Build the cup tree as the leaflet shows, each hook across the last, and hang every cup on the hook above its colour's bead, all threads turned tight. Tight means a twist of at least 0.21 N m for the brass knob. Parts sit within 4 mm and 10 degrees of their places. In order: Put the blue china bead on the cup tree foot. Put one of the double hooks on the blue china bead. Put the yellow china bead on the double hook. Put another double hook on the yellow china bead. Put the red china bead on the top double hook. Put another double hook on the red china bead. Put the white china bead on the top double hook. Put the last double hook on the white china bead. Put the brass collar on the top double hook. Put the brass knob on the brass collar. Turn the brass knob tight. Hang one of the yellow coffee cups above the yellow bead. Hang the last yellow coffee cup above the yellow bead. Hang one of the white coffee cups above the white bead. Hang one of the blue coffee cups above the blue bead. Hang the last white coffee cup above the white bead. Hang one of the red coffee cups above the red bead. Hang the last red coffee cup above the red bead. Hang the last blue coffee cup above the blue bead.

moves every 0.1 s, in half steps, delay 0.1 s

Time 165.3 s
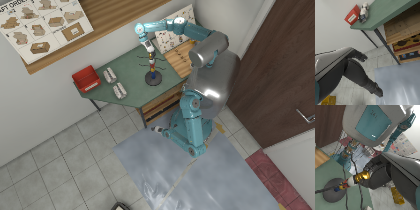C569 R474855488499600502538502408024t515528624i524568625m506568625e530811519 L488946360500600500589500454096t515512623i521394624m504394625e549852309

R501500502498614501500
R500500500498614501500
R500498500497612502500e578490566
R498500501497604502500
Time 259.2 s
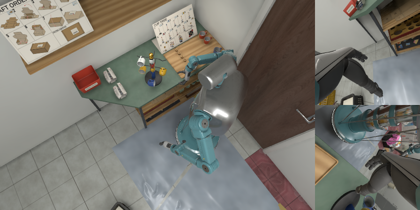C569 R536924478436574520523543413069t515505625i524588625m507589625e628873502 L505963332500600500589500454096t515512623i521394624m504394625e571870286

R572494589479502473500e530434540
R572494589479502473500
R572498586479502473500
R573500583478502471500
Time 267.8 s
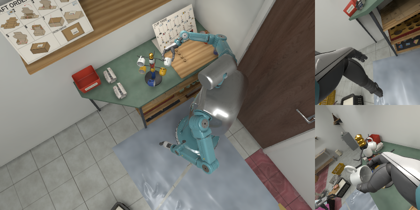C569 R507874487489539409406526523050t516512625i523578626m507577625e607860516 L505963332500600500589500454096t515512623i521394624m504394625e571870286

R496510505485500503500
R492514506486500504500
R483518504t500517498
R473522503
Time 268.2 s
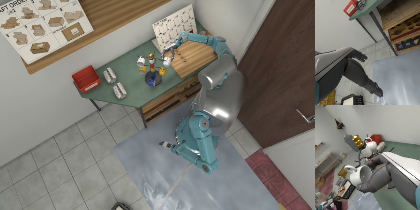C569 R505877488488531406405525520050t516512625i523578626m507577625e604864514 L505963332500600500589500454096t515512623i521394624m504394625e571870286

R467522505
R468522507
R475522505
R481520503
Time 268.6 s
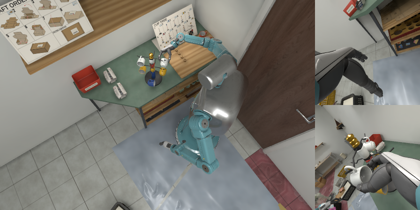C569 R499881489488531406405526520050t515512625i523578626m507577625e597866512 L505963332500600500589500454096t515512623i521394624m504394625e571870286

R487516502
R491514501
hold
hold
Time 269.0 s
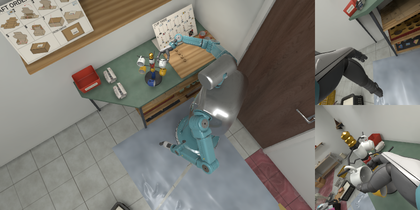C569 R496884489488531406405526520050t515512625i523578626m507577625e595867511 L505963332500600500589500454096t515512623i521394624m504394625e571870286

hold
Rt500509499i500495499m500496499
R500500500t500499500i500499500m500499500
Ri500501500m500501500
Rt500499500i500502500m500502500
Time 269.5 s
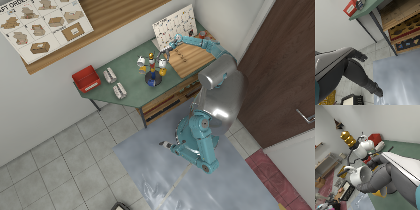C569 R497884489488531406405526520053t515510624i524579626m507577625e595867511 L505963332500600500589500454096t515512623i521394624m504394625e571870286

Rt500499500i500503500m500503500
Rt500498500i500503500m500503500
Rt500497500i500504500m500506500
Rt500499500
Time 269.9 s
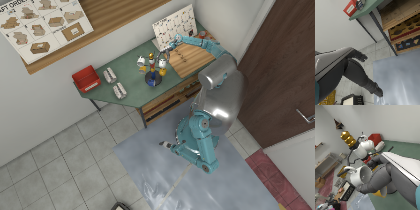C569 R497884489488531406405526520058t515509625i524582626m507581625e595867511 L505963332500600500589500454096t515512623i521394624m504394625e571870286

Rm500503500
Rt500501500
R501498509t500496500i500505500m500505500
R503494522
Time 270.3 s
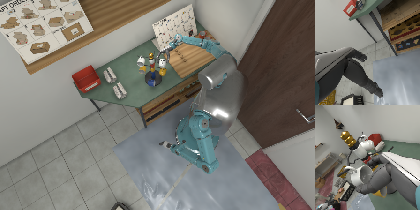C569 R497884490488531406405526520063t515508625i524585626m507586625e595867511 L505963332500600500589500454096t515512623i521394624m504394625e571870286

R504488538
R507484550
R511480553502502496500t501500500m500499500
R517478547507508493500m500499500e517468522
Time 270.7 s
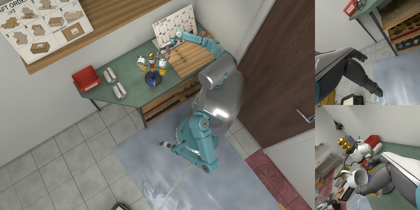C569 R498881499488531406406526521070t515504625i524589626m507589625e594864512 L505963332500600500589500454096t515512623i521394624m504394625e571870286

R532482544515514490500
R557492546522518485500
R577504547524522482500t499500500
R587514547523524480500
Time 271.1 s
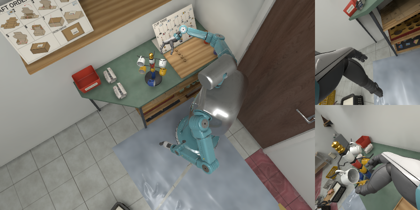C569 R508880509480545413412531536069t516504625i524589626m507589625e608856518 L505963332500600500589500454096t515512623i521394624m504394625e571870286

R593522548523524480500
R595528547523524480500
R594532550523524480500
R591534552522524478500
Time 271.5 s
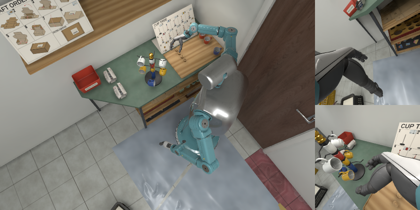C569 R528886520473562426426535557069t515504624i524589626m507589625e628840520 L505963332500600500589500454096t515512623i521394624m504394625e571870286

R586532556520524479500
R580532557522524478500
R576534560520524477500
R573532562520526477500
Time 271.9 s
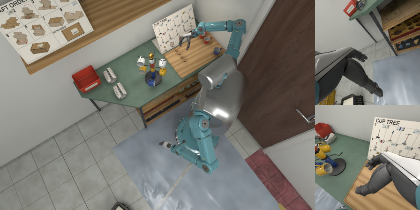C569 R545894533472576442443536574069t515504624i524589626m507589625e635821519 L505963332500600500589500454096t515512623i521394624m504394625e571870286

R571532566520526477500
R569532567519524475500
R569532567518524473500
R569532567518524473500
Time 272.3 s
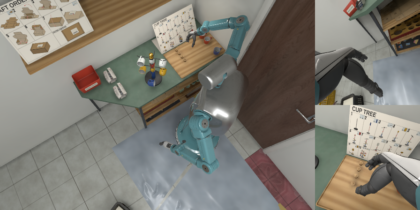C569 R559901547478588458464533587069t515504624i524589626m507589625e635813518 L505963332500600500589500454096t515512623i521394624m504394625e571870286

R569532567518524473500
R569532567518522473500
R571532566518522473500
R574534563517522472500
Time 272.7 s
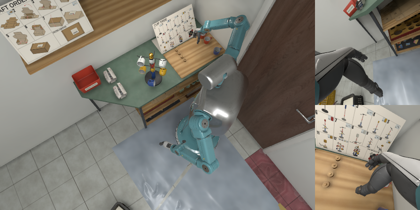C569 R574908562489595472485526595069t515504624i524589626m507589625e635815519 L505963332500600500589500454096t515512623i521394624m504394625e571870286

R575534561517522472500
R575536558519520471500
R573540555519520471500
R568544551517520472500
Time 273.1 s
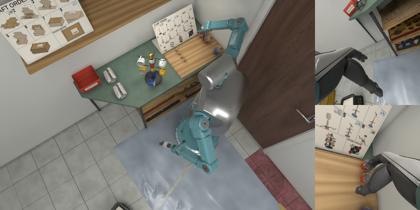C569 R591915575506599485504515599069t515504624i524589626m507589625e635824519 L505963332500600500589500454096t515512623i521394624m504394625e571870286

R557546541515518473500
R541544528515516476500
R524540518513512479500
R510532508509508484500
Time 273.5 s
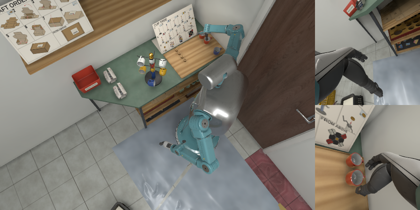C569 R601924582522597493517503598069t515504624i524589626m507589625e634840518 L505963332500600500589500454096t515512623i521394624m504394625e571870286

R501522502504504492500
R500510500502502496500
hold
hold
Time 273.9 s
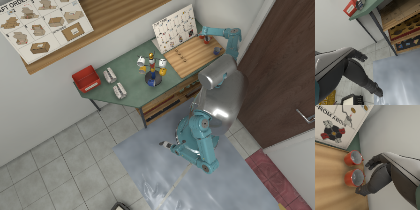C569 R601927582526596495520500598069t515504624i524589626m507589625e632845517 L505963332500600500589500454096t515512623i521394624m504394625e571870286

hold
R501512502501502502500
R504524502
R504538502500502500500
R502542503500502500500
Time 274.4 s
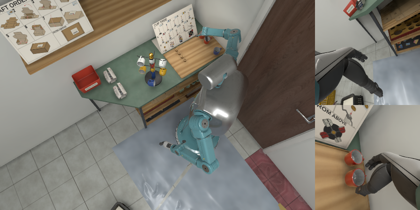C569 R602930582525597495521500598069t515504624i524589626m507589625e631849516 L505963332500600500589500454096t515512623i521394624m504394625e571870286

R500538500
R500528500
R500516500
hold
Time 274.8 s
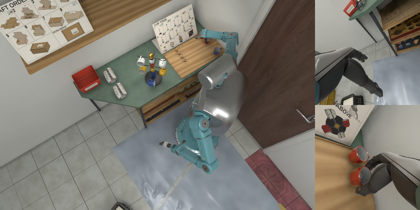C569 R602938583525597495522500598069t515504624i524589626m507589625e629854515 L505963332500600500589500454096t515512623i521394624m504394625e571870286

hold
Rt500502500i500498500m500497500
Rt500504500i500496500m500495500
Rt500504500i500496500m500495500
Rt500504500i500496500m500495500
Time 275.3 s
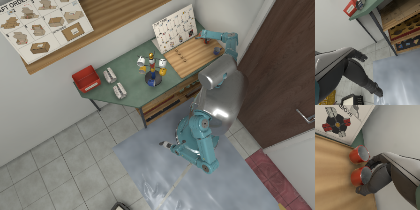C569 R602938583525597495522500598064t515507624i524586626m507585625e629854515 L505963332500600500589500454096t515512623i521394624m504394625e571870286

Rt500504500i500496500m500495500
Rt500504500i500496500m500495500
Rt500504500i500495500m500495500
Rt500499500i500495500m500499500
